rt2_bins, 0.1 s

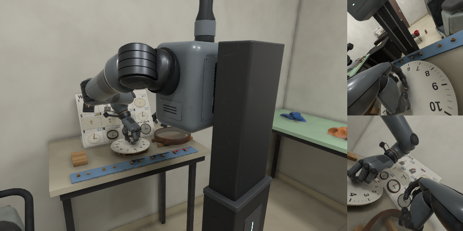R 490 -178 108, 41 12 -91, 87 25 42, 8, tips 17 29 108, 25 63 108, 6 44 75, -13 40 66. L 505 -6 38, 1 0 -100, 98 21 1, 5, tips 15 -30 108, 25 -59 109, 6 -45 64, -14 -43 56. Base. Camera -386 535 483, 70 -66 -27, -68 -73 1

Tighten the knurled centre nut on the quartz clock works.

0 128 128 128 128 128 128 234 128 128 128 128 128 128 128 128 128 128 128 128 127 129 128 128 129 83 255 128 128 128 128 128 128 128 128 128 128 128 128 128 128 128
